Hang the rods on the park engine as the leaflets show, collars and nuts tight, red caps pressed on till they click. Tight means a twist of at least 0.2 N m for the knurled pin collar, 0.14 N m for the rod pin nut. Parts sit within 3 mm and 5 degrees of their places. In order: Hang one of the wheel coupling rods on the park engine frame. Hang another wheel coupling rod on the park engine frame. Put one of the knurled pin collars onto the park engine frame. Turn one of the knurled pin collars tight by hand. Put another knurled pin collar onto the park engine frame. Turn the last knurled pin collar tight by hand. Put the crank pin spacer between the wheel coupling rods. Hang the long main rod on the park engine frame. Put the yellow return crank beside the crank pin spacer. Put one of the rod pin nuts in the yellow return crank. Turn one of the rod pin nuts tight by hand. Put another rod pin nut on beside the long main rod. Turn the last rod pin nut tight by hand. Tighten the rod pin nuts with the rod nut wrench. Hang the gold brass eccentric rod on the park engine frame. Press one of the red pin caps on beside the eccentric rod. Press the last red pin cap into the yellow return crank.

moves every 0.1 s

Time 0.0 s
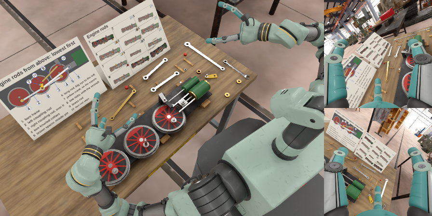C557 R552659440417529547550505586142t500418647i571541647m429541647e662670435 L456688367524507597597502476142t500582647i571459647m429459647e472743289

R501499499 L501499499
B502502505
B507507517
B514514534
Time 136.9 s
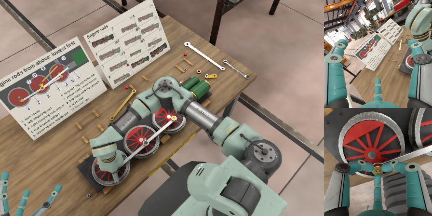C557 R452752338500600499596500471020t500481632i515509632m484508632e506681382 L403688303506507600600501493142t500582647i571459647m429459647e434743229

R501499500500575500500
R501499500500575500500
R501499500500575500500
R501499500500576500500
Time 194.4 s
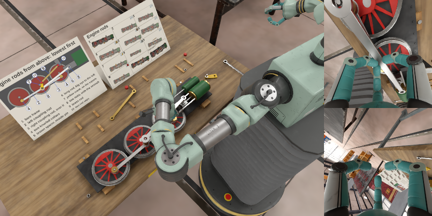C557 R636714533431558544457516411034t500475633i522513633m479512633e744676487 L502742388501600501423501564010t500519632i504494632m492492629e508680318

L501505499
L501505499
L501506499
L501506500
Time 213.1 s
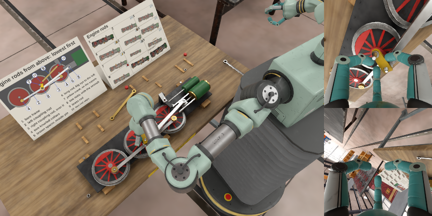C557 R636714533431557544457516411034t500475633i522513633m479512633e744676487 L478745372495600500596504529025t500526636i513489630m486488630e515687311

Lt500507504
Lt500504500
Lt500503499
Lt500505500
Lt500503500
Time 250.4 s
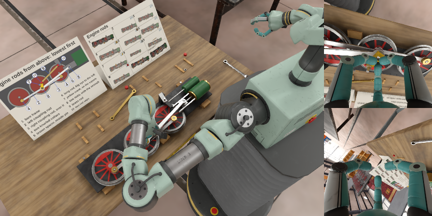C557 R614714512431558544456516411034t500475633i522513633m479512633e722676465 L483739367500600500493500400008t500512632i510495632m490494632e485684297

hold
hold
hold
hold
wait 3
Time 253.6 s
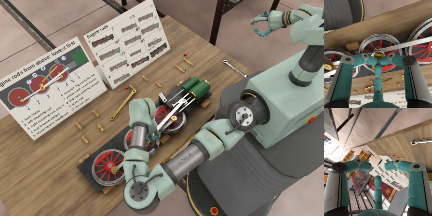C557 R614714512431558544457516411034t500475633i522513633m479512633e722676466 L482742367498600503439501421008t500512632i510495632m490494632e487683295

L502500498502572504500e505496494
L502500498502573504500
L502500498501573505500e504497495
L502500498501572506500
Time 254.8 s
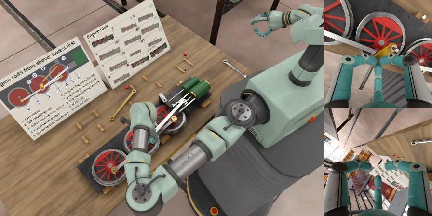C557 R614714512431558544456516411034t500475633i522513633m479512633e722676466 L482742367497600508496492600008t500512633i510495632m490494632e489678292

L501500499498572506500e499494501
L501500499498572506500
L501500499498572506500
L501500499498572506500e499495501
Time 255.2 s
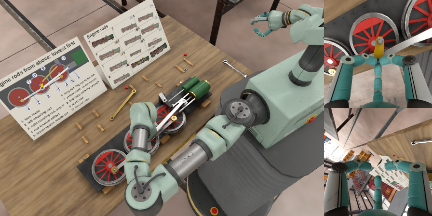C557 R614714512431558544456516411034t500475633i522513633m479512633e722676466 L482742367497600508570496571008t500512633i510494633m490494632e489675292

L501500499498572506500
L501500499498572506500
L501500499498572507500
L501500499498568507500t500496497i495503496m504503497e498496501
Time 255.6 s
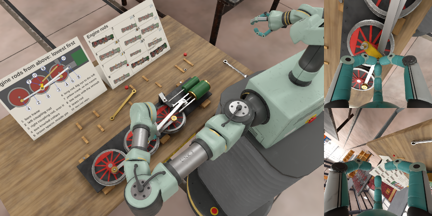C557 R614714512431558544457516411034t500475633i522513633m479512633e722676465 L482742367497600509600503498008t500512632i510494633m490494632e488673292

L501500499498548505500t500499499i498501499m502501499
L502499499499523502500t500501500i501500500m499500500
L502499499500497500500t500503500i502499500m498499500
L501499499501478498500
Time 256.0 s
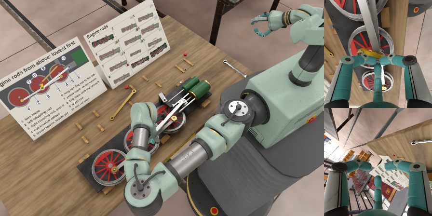C557 R614714512431558544456516411034t500475633i522513633m479512633e722676466 L482742367496600509592507461009t500513632i510494633m489494632e488673292

L501498499502457496500i502499500
Re499500501 L500498499502440494500i502499500e500506500
L500498499502428493500m499500500
L500499499502423493500t500500501
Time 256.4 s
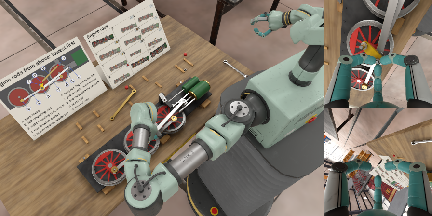C557 R614714512431557544456516411034t500475633i522513633m479512633e722676466 L482742367497600509598501518013t500515632i513492633m488493632e489674292

L501499499502422493500e500507501
L501499499503421493500
L501499499503421493500
L501499499503421493500e501508501
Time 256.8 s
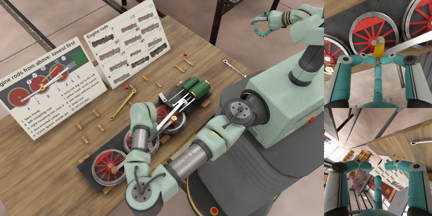C557 R614714512431558544457516411034t500475633i522513633m479512633e722676466 L482742367497600509548494587014t500515633i513492633m487493632e489676292

L500499500502421493500
L500499500502421493500e500511501
L500499500502421493500
L501499499502421493500
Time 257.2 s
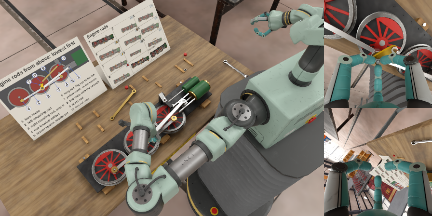C557 R614714512431558544456516411034t500475633i522513633m479512633e722676466 L482742367497600509462491592014t500515633i513492633m487493632e489679292

L501499499503421493500
L501499499503421493500e502510499
L501499499503421493500
L501499499502421493500e501513500
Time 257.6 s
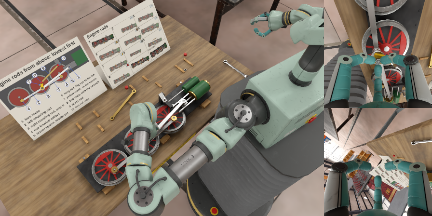C557 R614714512431558544456516411034t500475633i522513633m479512633e722676466 L482742367497600509408494538014t500515633i513492633m487493632e490682291

L500499499502421493500
L501499500502421493500
L500499500503421493500e501512501
L501499500503421493500
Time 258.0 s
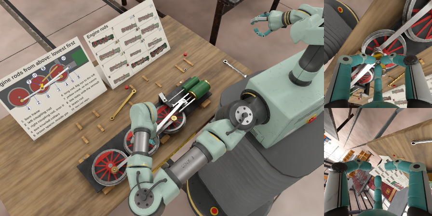C557 R614714512431558544456516411034t500475633i522513633m479512633e722676466 L482742367497600509412502452014t500515633i513492633m487493632e490685291

L501498499503421493500e502516501
L501499499503424493500t500496500i496502500m503502501
L501500499502441494500t500495500i495503500m504502501
L500502499501461496500t500495500m504502500
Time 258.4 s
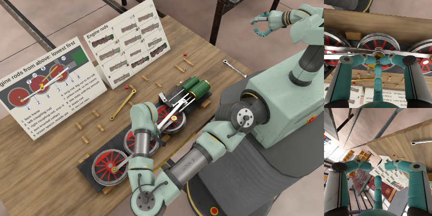C557 R614714512431558544457516411034t500475633i522513633m479512633e722676466 L482742367496599510488509401009t500512633i511494633m488494633e491690292

L501502499500480498500t500500499i495503499m500500499
L501502499500491499500t500498498i497501498m503502498
Lt500496497i495503496m506504496
Li496502497
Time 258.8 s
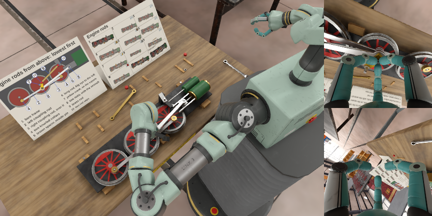C557 R614714513431558544456516411034t500475633i522513633m479512633e722676466 L483742367496600509506509401008t500512633i509495633m489493633e491690292

hold
Lm505505496
L500502499500507500500
L500502499500518501500e500499500
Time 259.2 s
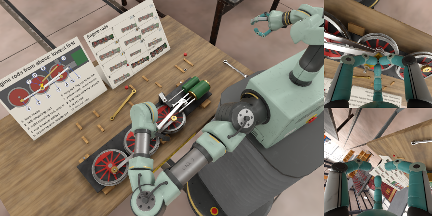C557 R614714512431558544456516411034t500475633i522513633m479512633e722676466 L482742367496600509505509401008t500512633i510495632m489493633e491690292

L500502499499534503500
L500502499499551505500
L500502499498563506500e498489500
L500502499498570507500
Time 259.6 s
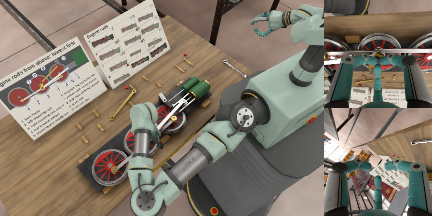C557 R614714512431557544457516411034t500475633i522513633m479512633e722676466 L482742367497599510459508409008t500512633i510495632m489493633e491688291

L500501499498572507500
L500501499498573507500e498488501
L501502499497573507500
L501502500497573507500i495500498m505505497e497492501
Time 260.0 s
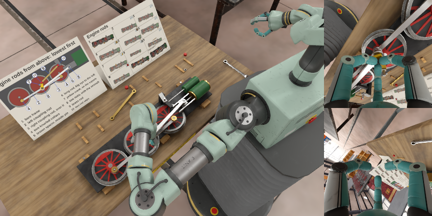C557 R614714512431558544457516411034t500475633i522513633m479512633e722676466 L482742367497599510410502456008t500512633i510495632m489494633e490684291

L501502500498574507500
L501501500498574507500
L501502500498574507500
L501502500497573507500e497491501
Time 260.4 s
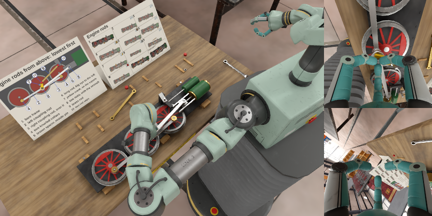C557 R614714512431558544457516411034t500475633i522513633m479512633e722676466 L482742367497599510411493545008t500512633i510495632m489494632e490681291

L501502500497573507500
L501502499498573507500
L502502499498573507500e499493501
L502502499498573507500
